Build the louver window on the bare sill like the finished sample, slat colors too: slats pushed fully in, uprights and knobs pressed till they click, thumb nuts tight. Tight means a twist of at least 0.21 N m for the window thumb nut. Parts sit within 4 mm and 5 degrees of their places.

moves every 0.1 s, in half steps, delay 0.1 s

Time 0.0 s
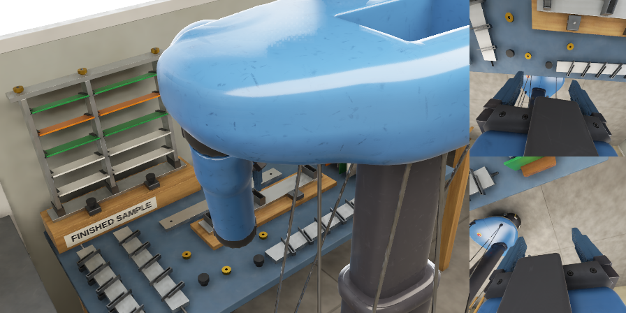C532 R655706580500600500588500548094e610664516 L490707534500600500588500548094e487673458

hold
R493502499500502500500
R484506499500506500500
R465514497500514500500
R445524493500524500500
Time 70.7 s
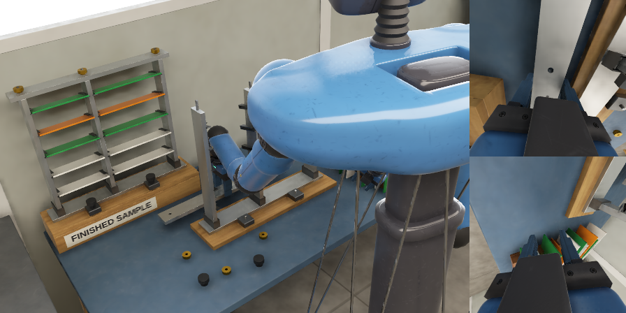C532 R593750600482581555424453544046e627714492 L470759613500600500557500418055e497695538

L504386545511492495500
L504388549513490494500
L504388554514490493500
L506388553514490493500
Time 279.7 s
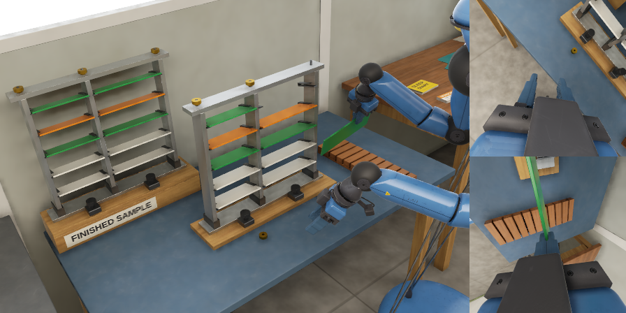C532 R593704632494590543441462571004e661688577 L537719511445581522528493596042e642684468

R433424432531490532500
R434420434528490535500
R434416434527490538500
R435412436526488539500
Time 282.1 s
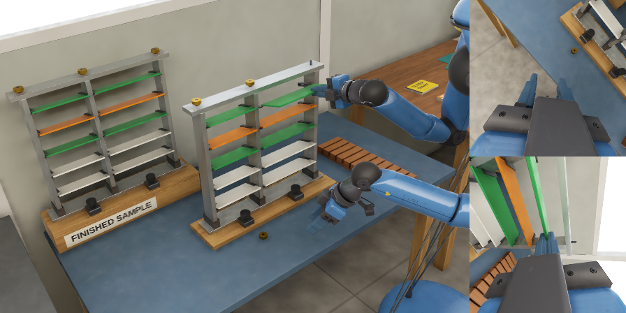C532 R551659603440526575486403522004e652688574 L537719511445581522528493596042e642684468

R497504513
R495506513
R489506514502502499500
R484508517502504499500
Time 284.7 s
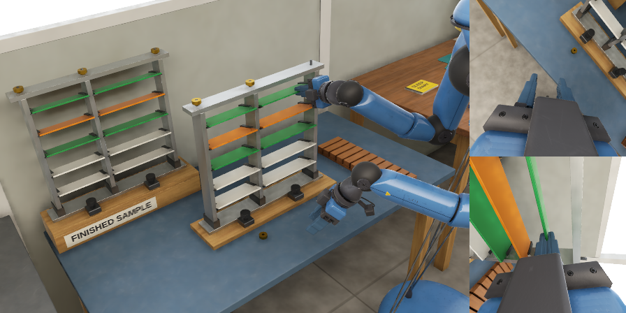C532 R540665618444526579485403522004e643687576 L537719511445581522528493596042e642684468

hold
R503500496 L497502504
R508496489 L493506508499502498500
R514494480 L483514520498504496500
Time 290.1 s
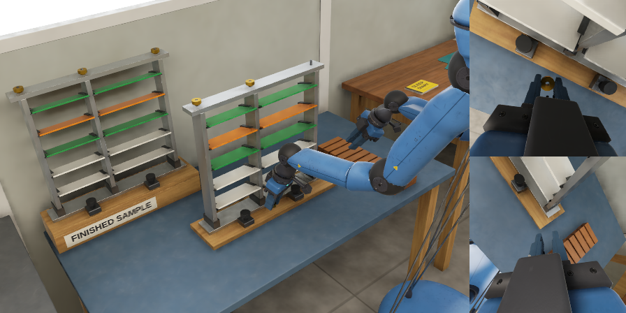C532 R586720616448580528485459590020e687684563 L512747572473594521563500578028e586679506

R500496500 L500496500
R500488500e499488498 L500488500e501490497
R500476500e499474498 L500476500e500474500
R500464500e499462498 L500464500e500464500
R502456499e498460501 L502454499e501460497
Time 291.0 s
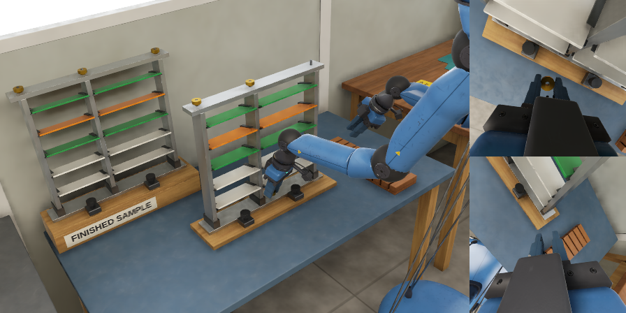C532 R586707616447580528485459590020e686672563 L512734572473594521563500578028e586667506

R500460500e500460500 L500460500e500460500
R500462500e500460500 L500462500e500460500
R500462500e500460500 L500462500e500460500
R500462500e500460500 L500460500e500460500
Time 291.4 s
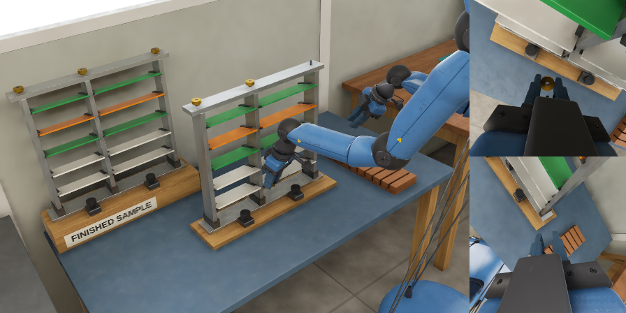C532 R586697616448580528485459590020e686663563 L512725572473594521563500578028e586658506

R500460500e500460500 L500458500e501460497
R502458499e500460500 L502458499e501460497
R502460499e500460500 L502460499e501460497
R500462500e500460500 L500460500e500460500
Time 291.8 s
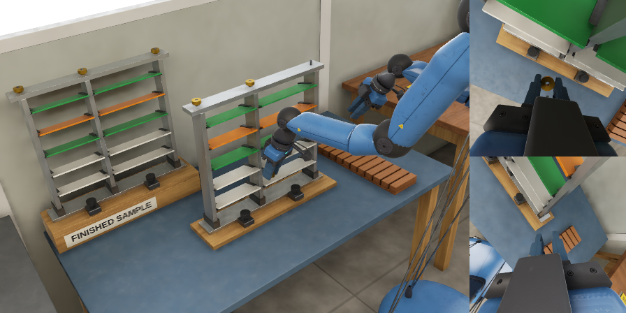C532 R586690617448580528485459590020e686654563 L512716572473594521563500578028e586649506

R500462500e500460500 L500462500e500460500
R500468500e502460499 L500470500e498460501
R500482500e502470499 L500482500e498470501
hold
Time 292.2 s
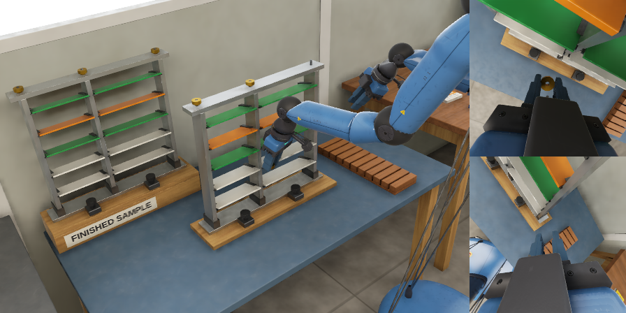C532 R586681616448580528485459590020e686645563 L512708572473594521563500578028e586640506

hold
hold
hold
L504490505500502500500
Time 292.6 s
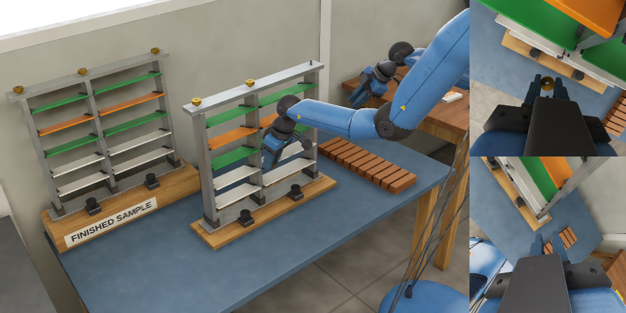C532 R586680617448580528485459590020e687644563 L512707572473594521563500578028e586639506

L510478511500504500500
L518462522500506500500
L527448533499508498500
L538432541499512498500
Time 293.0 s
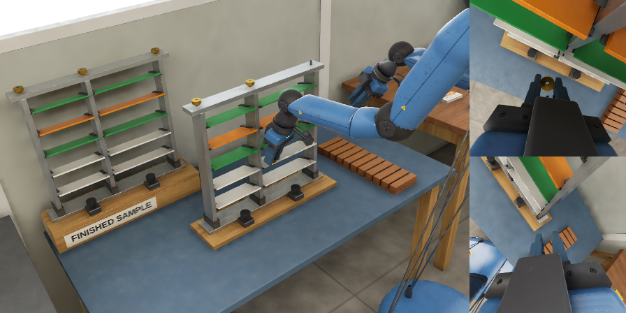C532 R586680616448580528485459590020e687644563 L514702575474594522565500576028e587639507

L545418547496514497500
L549412550496516497500
L548408552498516496500
L548408552498514496500
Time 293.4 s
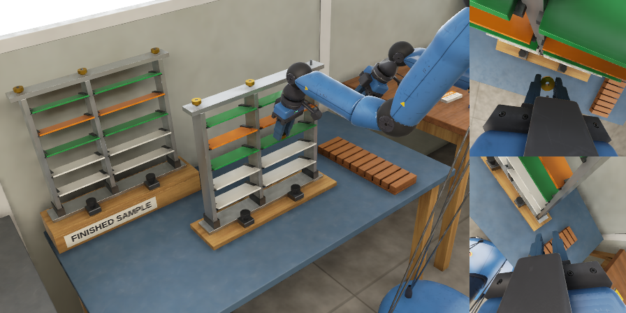C532 R586680617448580528485459590020e687644563 L524685585477595523572501569028e589638511

L548408552498514496500
L549410554499516498500
L550410556500516500500
L551412558502516499500
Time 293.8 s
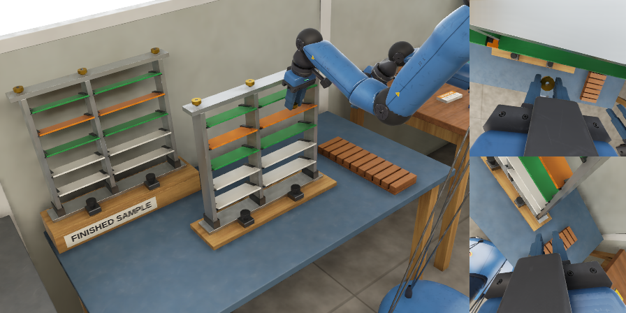C532 R586680617448580528485459590020e687644563 L535665596482595524580500560028e588634519

R502498499498500501500 L549416563502518499500
L546422571502518499500
L541428580502518499500
L533442586502518499500
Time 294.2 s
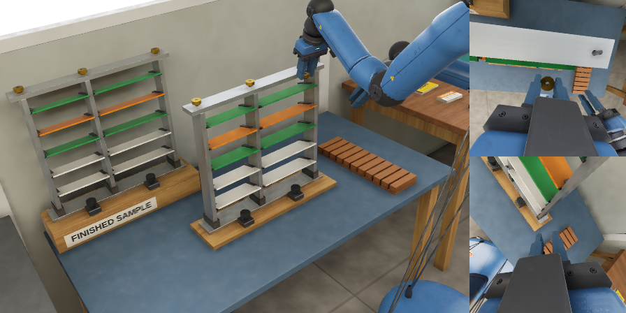C532 R586680616447580527485460590020e687644563 L546646610485595527587499549028e588626531

L528456589503518501500
L519474580504516503500
L511490564506512504500
L506512535
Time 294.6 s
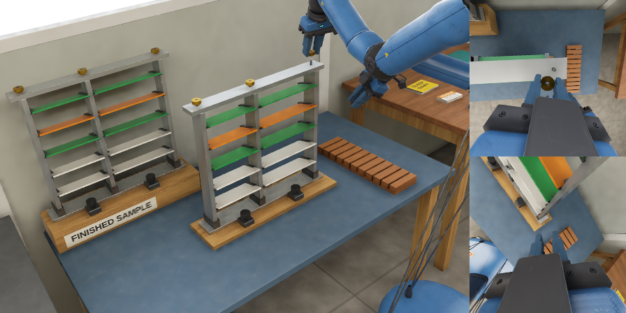C532 R586680617447580527485460590020e687644563 L552637629489595530593500537028e588614545

L501528511503502501500
L498524501
L499512498
hold
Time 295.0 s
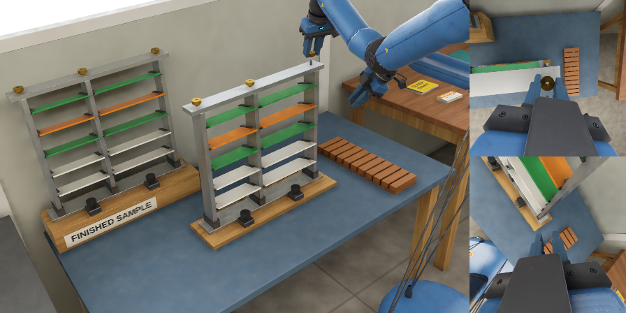C532 R586680616447580527485460590020e687644563 L553641634489594532594500534028e588613546

hold
hold
L500500500
L500502500
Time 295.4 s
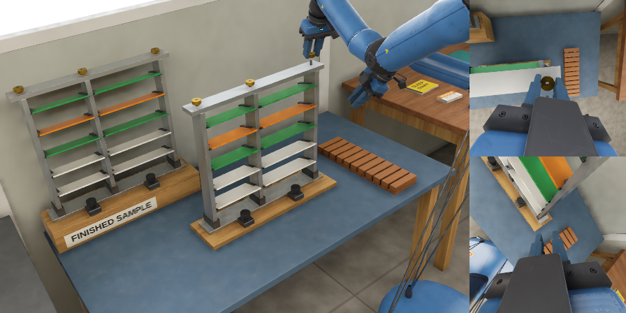C532 R586680616447580527485460590020e687644563 L553641634488594532594500534028e588613545

L500502500
L500504500
L500508500
L502508499
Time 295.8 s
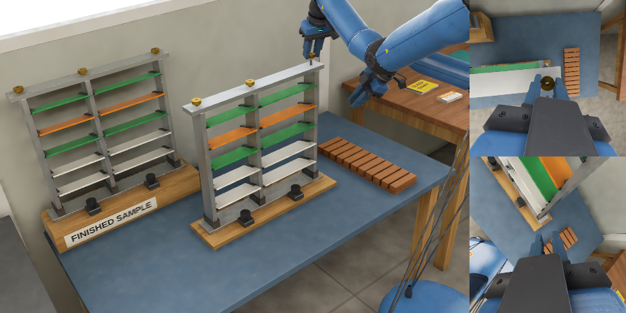C532 R586680616447580527485460590020e687644563 L553642634489594532594500534028e588613545

L502508499
L500508500
L500514500
L500518500
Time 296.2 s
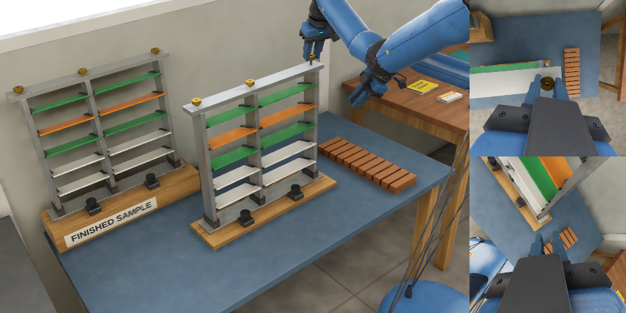C532 R586680616447580527485460590020e687644563 L553643634488594533594500534028e589614545

L500500500
hold
hold
hold
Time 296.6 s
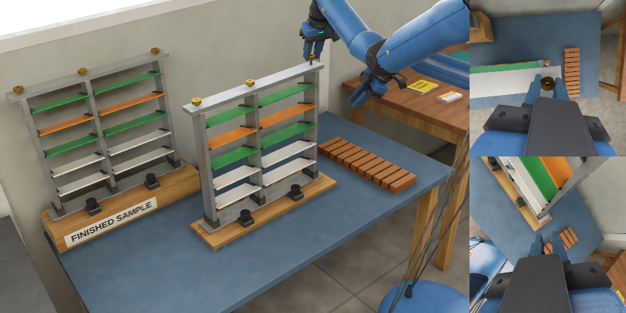C532 R586680616447580527485460590020e687644563 L553643634488594532594500534028e589614545

hold
hold
L501496497
L499494498
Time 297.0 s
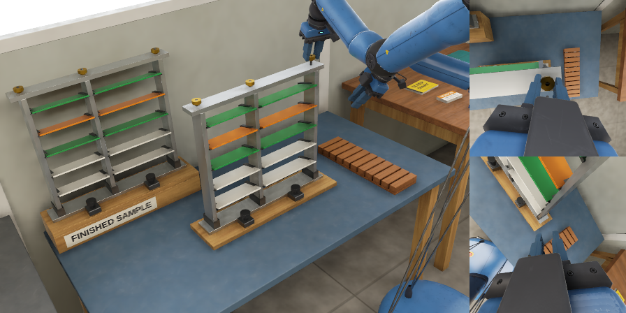C532 R586680616447580527485460590020e687644563 L553644634488594532594500534028e589614545

L500490500
L500488500499500503500
L500492500
L500496500500500500500
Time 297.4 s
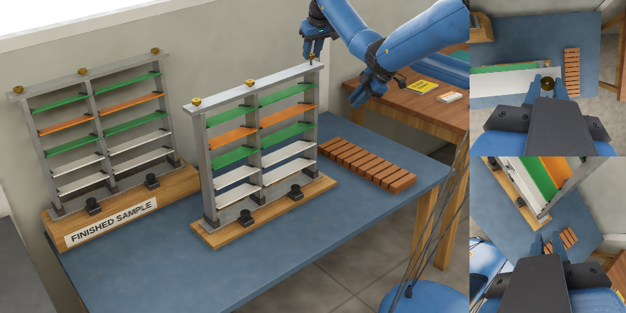C532 R586680616447580527485460590020e687644563 L553642634488594532594500534028e589613546

hold
hold
hold
L502500499
L503500501499500498500
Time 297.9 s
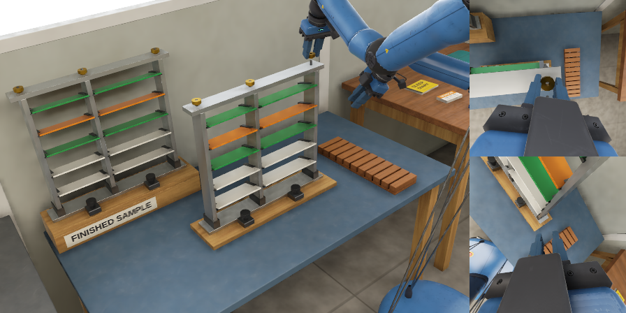C532 R586680616447580527485460590020e687644563 L553642634488594532594501534028e589613546

L503502501
L500504500499500498500
L500506500
L500504500
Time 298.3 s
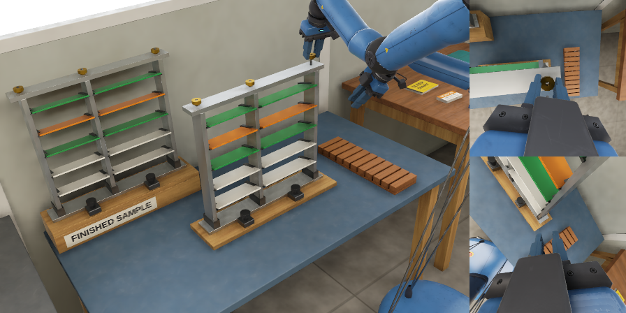C532 R586680616447580527485460590020e687644563 L553642635489594531594500534028e588612546

L500506500
L500510500
L500510500
L502510499
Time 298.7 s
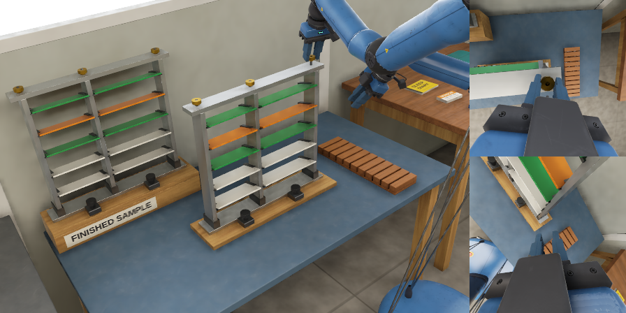C532 R586680616447580527485460590020e687644563 L553644635489594531594499534028e588613546

L502510499
L500510500
L500508500
hold
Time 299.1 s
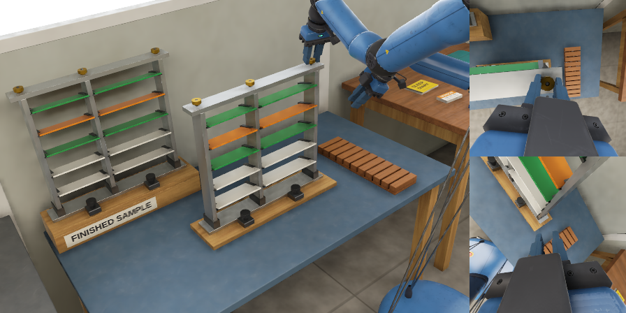C532 R586680616447580527485460590020e687644563 L553647635489594531594500534028e589613545

hold
hold
L500502500500500500514
hold
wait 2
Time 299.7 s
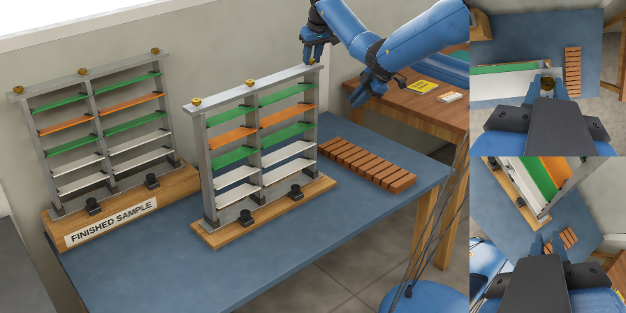C532 R586680616447580527485460590020e687644563 L553647635489594531594500534036e589613545

hold
hold
L502492499
L502480499
L500470496
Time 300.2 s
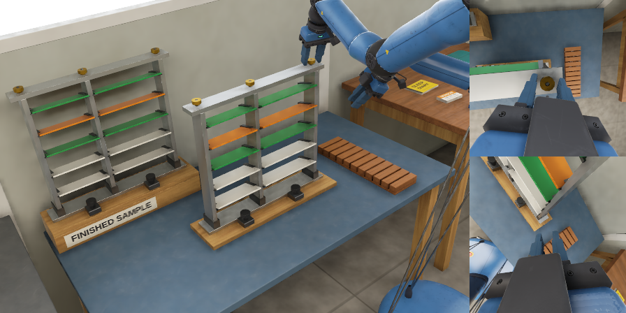C532 R586680616447580527485460590020e687644563 L553647635489594531594500534042e589613545

L497464486497498499500
L496474464497494499500
L492490437498488501500
L488510412499484503500
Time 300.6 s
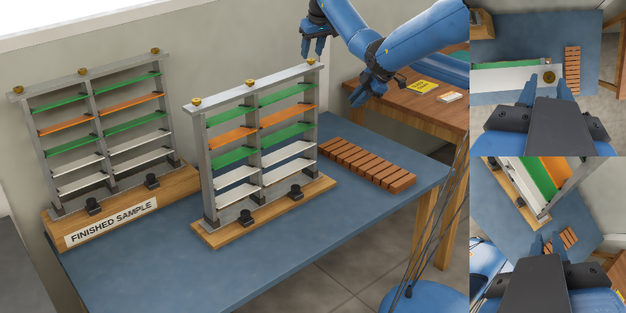C532 R586680617447580527485460590020e687644563 L553640631488595530593500536042e588614545

L484524394504482505500
R495496498 L482536386508480507500
R487490495501496497500 L479542385508478507500
R472478494503492492500 L480544387510480506500
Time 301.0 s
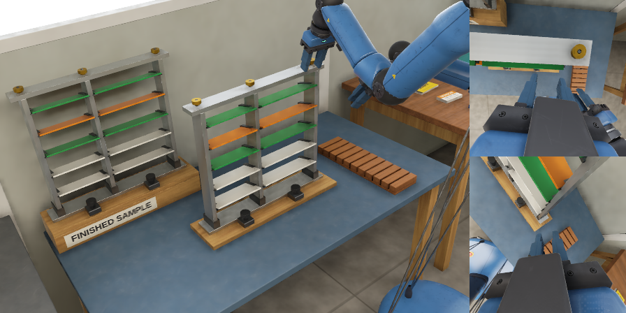C532 R585680616447580527485460590020e686644563 L549644609481593531587502549042e591630529

R454466489504488485500 L478544388508480507500
R434456483507486479500 L479544390505480506500
R417446476512482474500 L481544389505480506500
R407444470516480474500 L484544385504478505500
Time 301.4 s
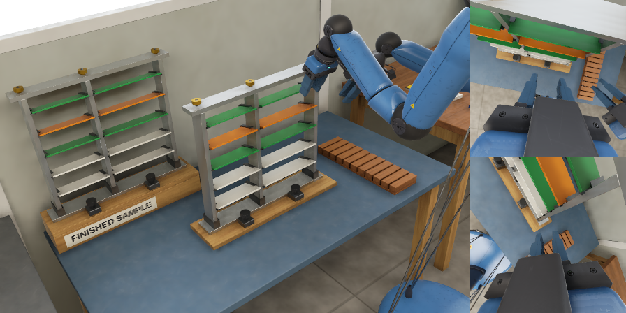C532 R576672614454585526474459587020e674647572 L545654584471590534579502562042e598642507

R405444464519478475500 L486542385502478504500
R404444463520478477522 L487540386503480505500
R403442465522478480500 L488540385504480505500
R404440467519476484500 L490540385504478505500
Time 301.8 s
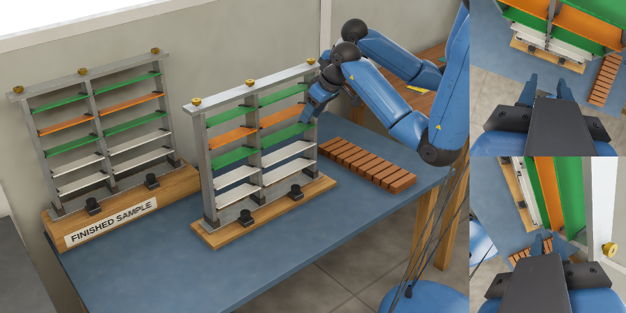C532 R554660607466589532452455575020e644647579 L541663559463587531568502573042e609648486

R404440472515476486500 L489540387504478507500
R400444478511474486500 L487538388504478509500
R396450484503470483500 L487538388504478509500
R395460491496468478500 L490536398504478509500
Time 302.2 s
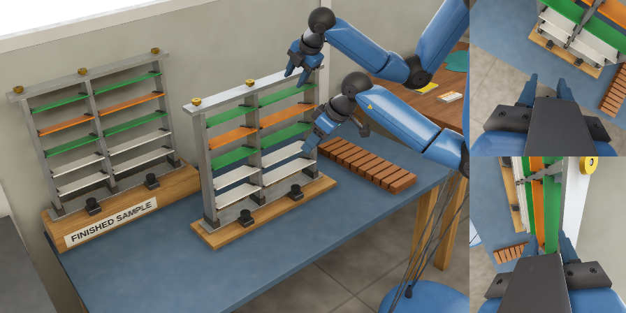C532 R532647600470588537433453558042e618637578 L538672533454584528555502584042e626648471

R398474497487466473500 L493532412504480507500
R411486499480468472500 L497524435502486504500
R428492502475470472500 L499514458499490503500
R449494501473472473500 L500508478499494503500
